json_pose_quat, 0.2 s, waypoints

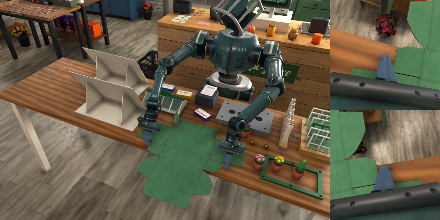R 735 -266 15, 50 3 -87, 3 -100 -2, 0. L 720 157 15, 50 2 -86, 4 -100 0, 0. Base. Camera 1542 201 960, -72 -32 -62, -40 91 0
{"right": {"position": [0.735, -0.266, 0.015], "rotation": [0.013, -0.966, -0.011, -0.259], "gripper": 0.000}, "left": {"position": [0.720, 0.157, 0.015], "rotation": [0.007, -0.965, -0.017, -0.261], "gripper": 0.000}, "base": [0.000, 0.000, 0.000]}

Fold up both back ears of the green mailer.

{"right": {"position": [0.732, -0.249, 0.014], "rotation": [0.014, -0.967, -0.012, -0.255]}, "left": {"position": [0.722, 0.137, 0.014], "rotation": [0.006, -0.966, -0.017, -0.260]}}
